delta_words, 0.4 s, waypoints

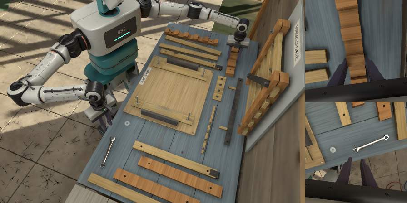R -218 894 507, 0 100 0, -71 0 -70, 26. L 546 1006 1082, 6 100 -3, 94 -7 -35, 49. Base. Camera 1023, 0 81 58, 100 0 0

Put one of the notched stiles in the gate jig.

R right 0 L left 16 up 70 near 11 cw 6 close 11 B500500500
